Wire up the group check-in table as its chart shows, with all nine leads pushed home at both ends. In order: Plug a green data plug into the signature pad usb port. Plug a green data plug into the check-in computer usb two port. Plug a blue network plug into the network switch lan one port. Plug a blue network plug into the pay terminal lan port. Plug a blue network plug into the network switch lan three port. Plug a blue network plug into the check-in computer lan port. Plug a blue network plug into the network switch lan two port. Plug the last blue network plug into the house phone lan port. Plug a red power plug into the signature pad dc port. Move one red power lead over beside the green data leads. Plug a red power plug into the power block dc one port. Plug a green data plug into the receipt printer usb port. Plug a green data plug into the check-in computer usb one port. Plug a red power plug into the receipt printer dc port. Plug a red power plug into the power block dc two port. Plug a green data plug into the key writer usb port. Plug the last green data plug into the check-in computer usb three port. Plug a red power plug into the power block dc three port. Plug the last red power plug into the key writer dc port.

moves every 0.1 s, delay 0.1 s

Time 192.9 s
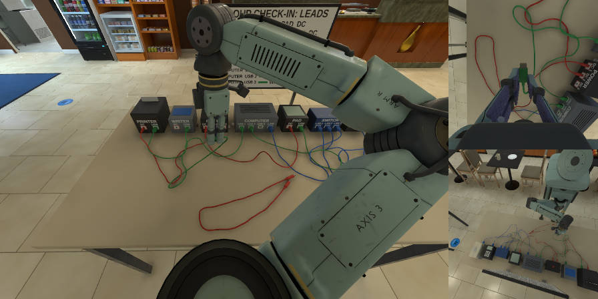C546 R497575337497600499490501600015e569536283 E500546

R541506526500544499500e509505490
R541513527500545499500e507500488
R542521526501545499500e509510492
R541529525501544499500e511518496
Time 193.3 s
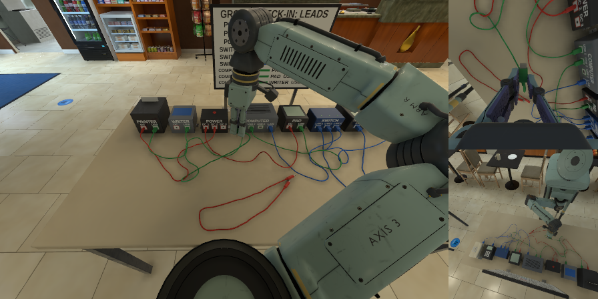C546 R513578347497600500548501587015e571537279 E500546

R542538526500545500500e509516497
R541541526500544500500e506510497
R537541530501540499500e502510504
R533542536501536499500e499513514
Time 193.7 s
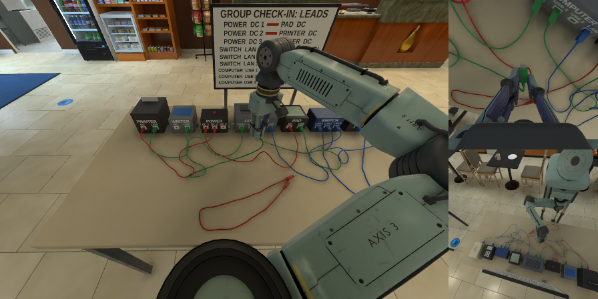C546 R532593358498600501593501538015e575544278 E500546

R521538542501523499500e493516526
R508529543501510499500e488516532
R500517537e486512530
R498509529e488509523
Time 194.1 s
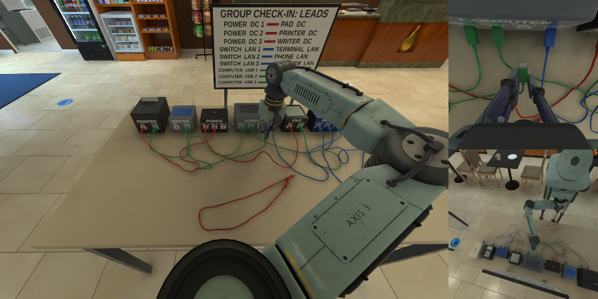C546 R542609374500600501600500501015e572551288 E500546

R498503516e493503511
R498500505501499500500
hold
R499500500
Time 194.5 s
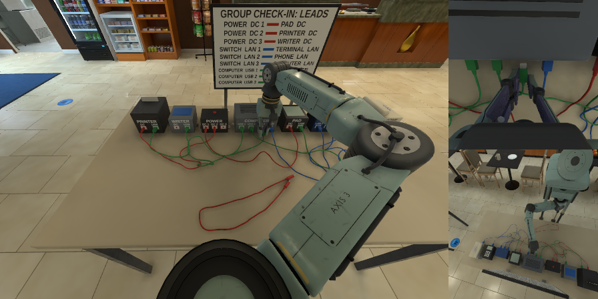C546 R542611382500600502600500501015e569553295 E500546

hold
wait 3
R500500501
R499500503
R499500504
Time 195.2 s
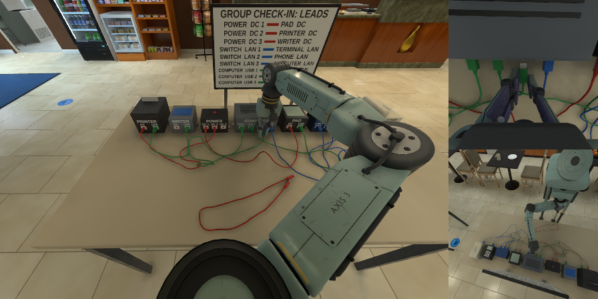C546 R542611383500600502600500501015e569553295 E500546

R500500505
R500499505
R500500505
R500500505
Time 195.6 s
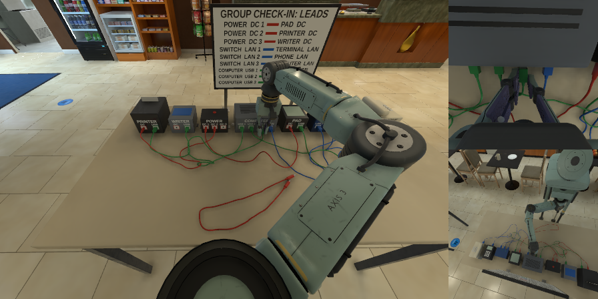C546 R542611385500600502600500501015e568553297 E500546

R500500505
R500500505
R500500505
R500500505
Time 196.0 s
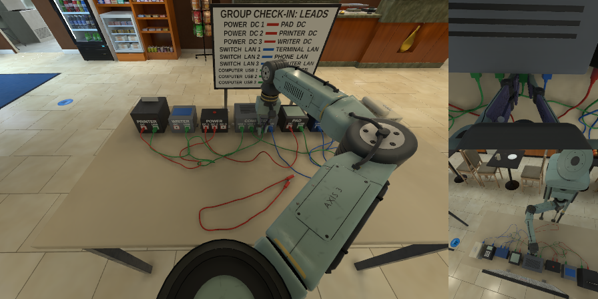C546 R542611387500600502600500501015e566554299 E500546

R500500507
R500500508
R499500509502500500500
R499500508
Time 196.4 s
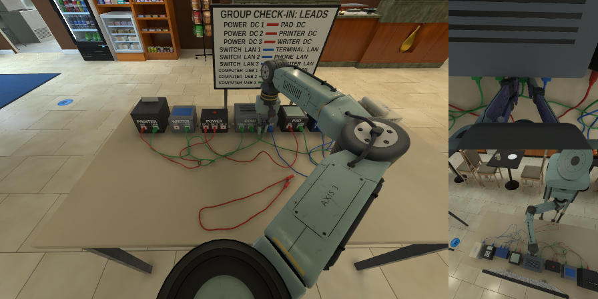C546 R542611388500600501600500501015e565554301 E500546

hold
R500500504
R500500502
R500500500
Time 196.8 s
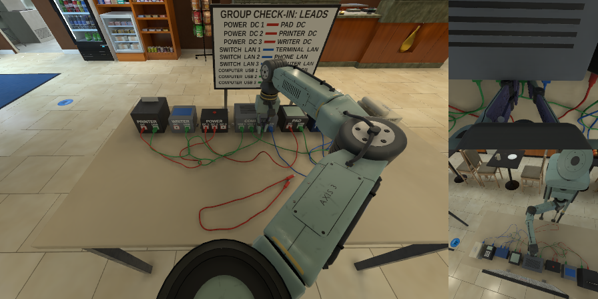C546 R542611389500600501600500501015e565554301 E500546

hold
hold
R499499500500500500515
hold
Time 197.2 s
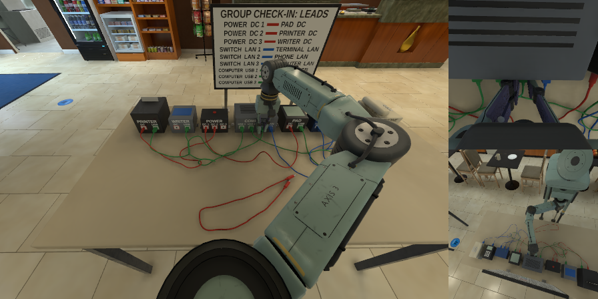C546 R542611388500600502600500501015e566554300 E500546

R500500500
hold
hold
hold
R500496497
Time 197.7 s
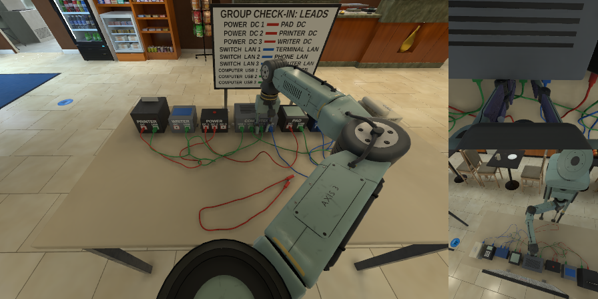C546 R542611388500600502600500501030e566554300 E500546

R500485489498500500500e502489492
R501480476498502500500e507484484
R503485460499506500500e518485468
R506494448499511501500e525488454
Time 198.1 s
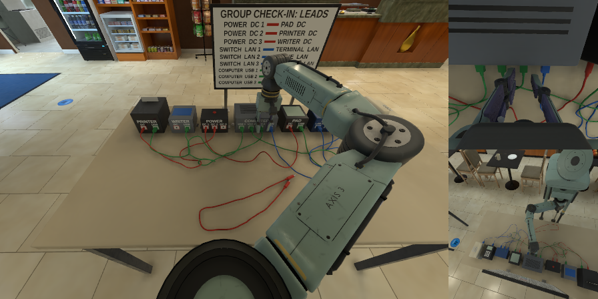C546 R542606383500600501600500500030e567550296 E500546

R509500443499518501500e525493451
R510503443499522500500e525505451
R511503443499524500500
R511502445499524501500
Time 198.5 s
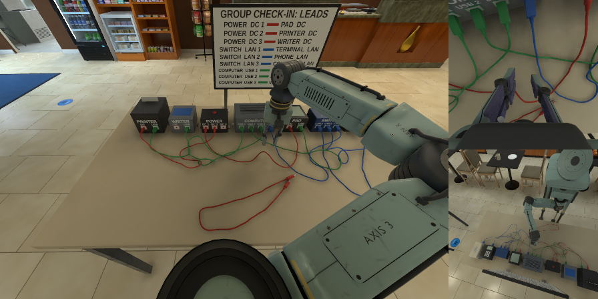C546 R545605356501600501596500472030e580548269 E500546

R511503443499524501500e510493444
R510503446499522501500e505492446
R509503449499521501500e504501450
R508502459499518501500e506515461
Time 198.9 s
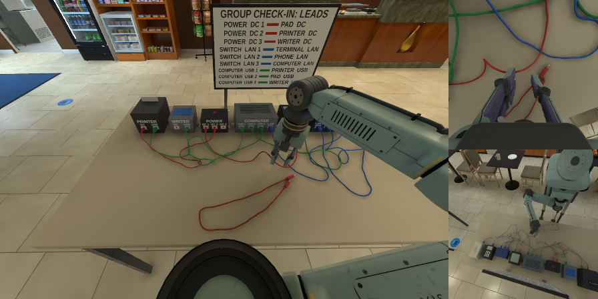C546 R549606335500600501582500443030e583546250 E500546

R506502469499514500500e504514471
R504501480499509500500e500504481
R502501490
hold
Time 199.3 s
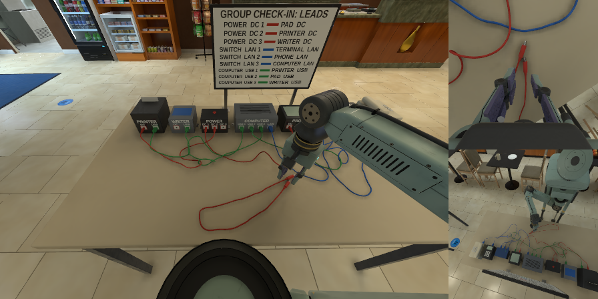C546 R551607321500600501569501427030e584550236 E500546

hold
hold
R500514501500496500500
R501527501500492500500
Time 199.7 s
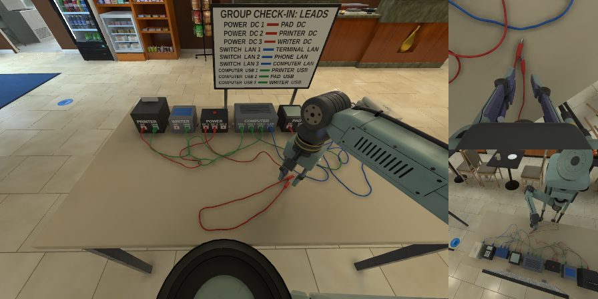C546 R552607320500600500568500427030e584552236 E500546

R501529501
R500521500500498500500
R500511499
hold
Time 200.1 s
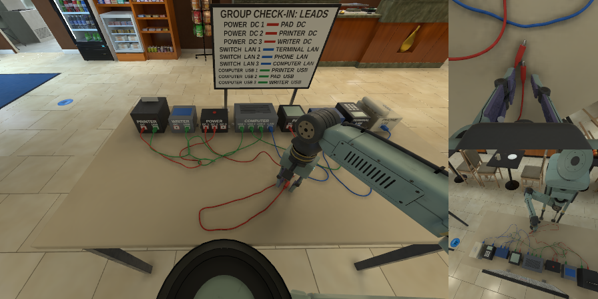C546 R552618320500600500573500432030e586557236 E500546

R500503500499500500470
hold
hold
hold
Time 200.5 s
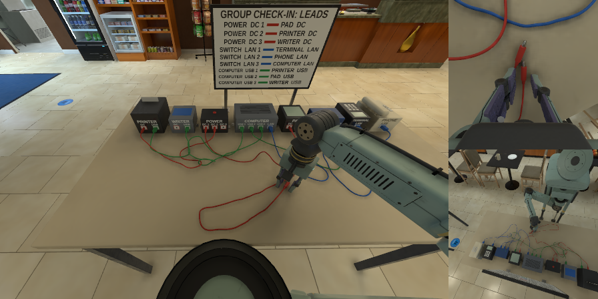C546 R552618320500600501574501432027e586557236 E500546

hold
hold
hold
hold
